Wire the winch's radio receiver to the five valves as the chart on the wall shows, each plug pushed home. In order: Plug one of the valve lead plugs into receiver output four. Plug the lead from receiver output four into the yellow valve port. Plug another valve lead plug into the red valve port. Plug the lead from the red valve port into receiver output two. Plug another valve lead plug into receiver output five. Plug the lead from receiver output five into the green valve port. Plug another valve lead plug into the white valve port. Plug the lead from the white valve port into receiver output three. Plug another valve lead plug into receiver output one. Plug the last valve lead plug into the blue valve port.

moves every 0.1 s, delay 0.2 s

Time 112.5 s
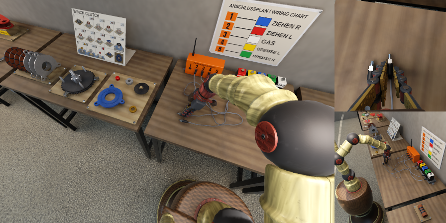C559 R522676353465594504514501599012e546548265

R501471503501512502500
R501472507501516503500
R502476512501518503500
R502479518501518503500
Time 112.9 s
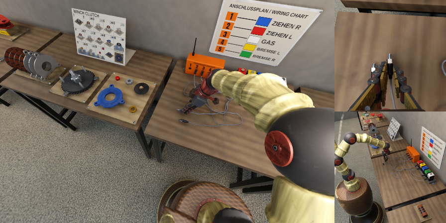C559 R522666353465593509525501597012e546544259

R502484522501518503500
R502488525502518503500
R503492525503518502500
R503495525503518502500
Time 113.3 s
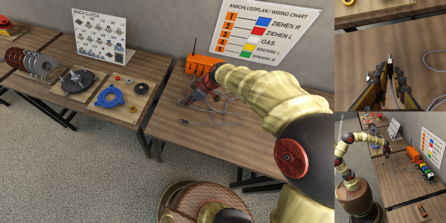C559 R522658361465592519551501586012e546542256

R503496526502518501500
R504497527501518501500
R503497527501518501500
R503499526501518500500
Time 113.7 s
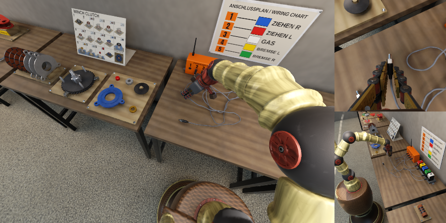C559 R523656373469590531572501569012e545542259

R503497526501518500500
R503498525501518500500
R504497526500518499500
R504498526499518499500
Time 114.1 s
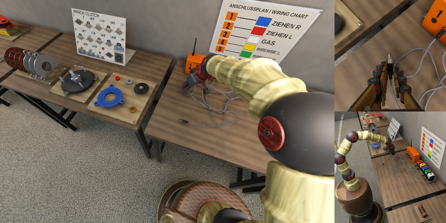C559 R525656385479590538588501547012e544543266

R504498526499519500500
R503498525499519500500
R503498525498518500500
R504499525498518500500
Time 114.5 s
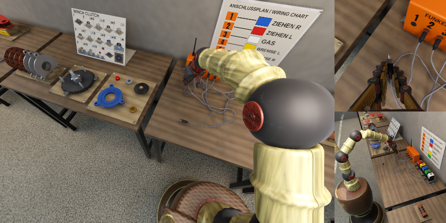C559 R526656397491591541598500522012e541545274

R504501525498518500500
R504502525498518500500
R505504524498518500500
R505507523498516500500
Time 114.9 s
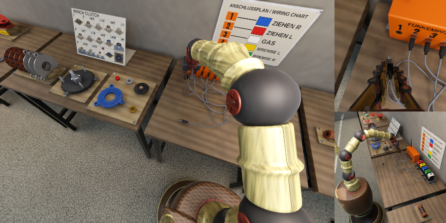C559 R528657408502592538600500495012e538551285

R505511519498511501500
R504513515499507501500
R504510509
R503505504
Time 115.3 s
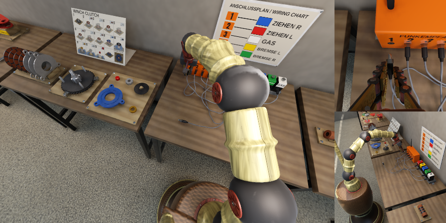C559 R530661419510594532596500472012e536559297

R502501501
hold
hold
hold
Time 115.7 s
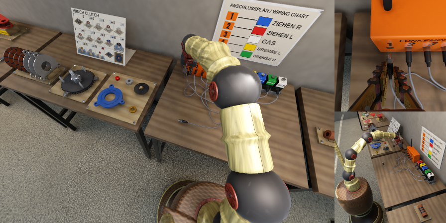C559 R531665422510594532595500469012e536563300

R501498501499502500500
R502498504499503501500
R503498507
R504498506
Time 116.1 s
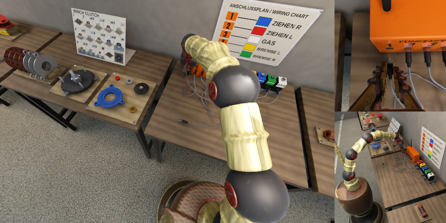C559 R531665423511594531595500468012e536563301

R503497505
R502497504
R502498505
R503497506
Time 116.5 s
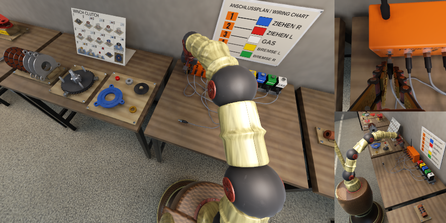C559 R532665426510594531594500467012e536565303

R503496507502500499500
R504496508503500499500
R504495509504500499500
R504494511504500499500
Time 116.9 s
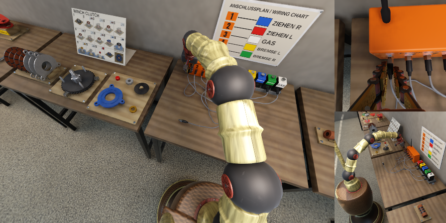C559 R533665428511595530594500467012e537567306

R504494510504500499500
hold
hold
R501496502502500500500
R500497498500500500512
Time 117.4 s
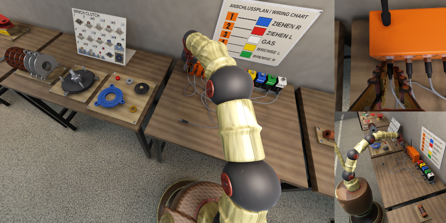C559 R534665429511594531594500467012e537568308

hold
R500498498
hold
hold
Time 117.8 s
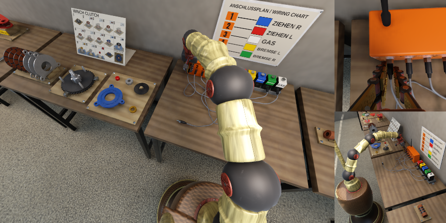C559 R533665428511595530594499467012e537568306

hold
R500497498
hold
R500497498
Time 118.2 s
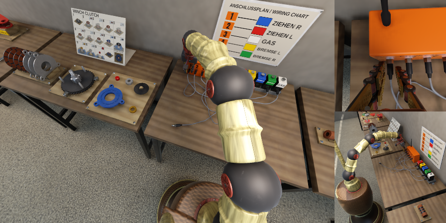C559 R533665428511594531594499467025e536568306

R500494496
R500488494
R498479490501498500500
R497473484501496500500
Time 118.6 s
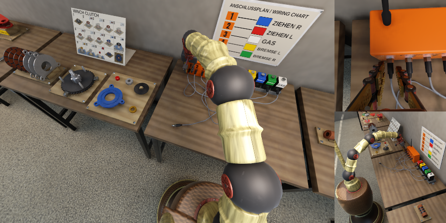C559 R533664428511594531594499467025e536567305

R496473476502491500500
R496478470502487499500
R497485465503484499500
R497491464504481500500
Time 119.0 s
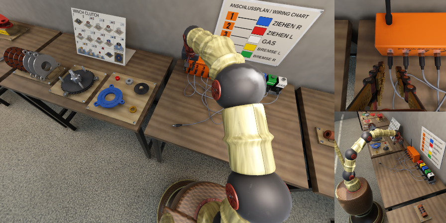C559 R531655421509594534597500474025e537558296

R498496462503481500500
R497498462502481500500
R497500462502481500500
R497500463502481501500
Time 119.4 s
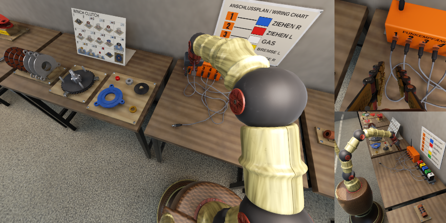C559 R530651407500591540600500500025e540547281

R498500462501481501500
R497500462501481500500
R497500462500481500500
R497500461499480500500
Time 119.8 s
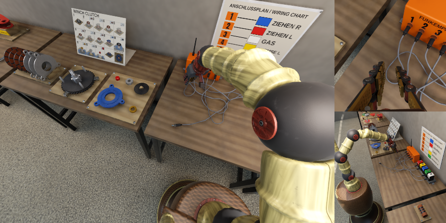C559 R528651391488590542596500529025e543541267

R497499462499480500500
R498500461498481500500
R498500461498481499500
R497500462498480499500
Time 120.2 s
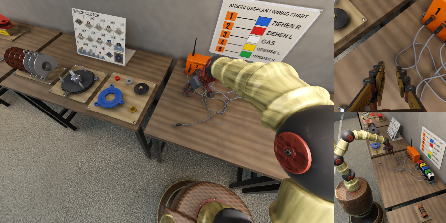C559 R526652375476590537584499555025e545539256

R497500462497480499500
R498501461497481498500
R498502462497481497500
R498504463497480496500
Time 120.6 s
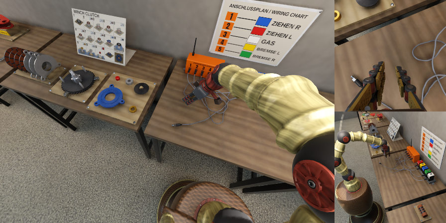C559 R525652358468591527564500577025e546538248

R498507469497481496500
R499509477498483497500
R500509488498487498500
R500508495498492499500
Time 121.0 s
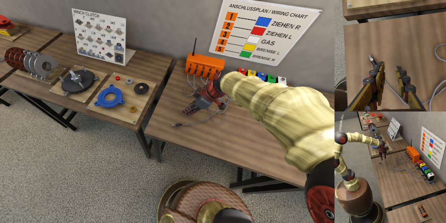C559 R524655344466593515540500592025e546537242

R500504498499496499500
hold
hold
R501498499
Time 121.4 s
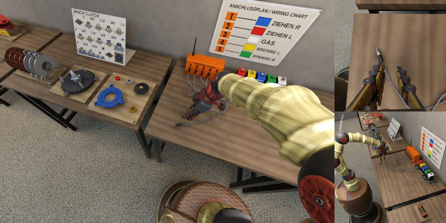C559 R524659340467594508527501596025e546538244

hold
hold
hold
R500499499
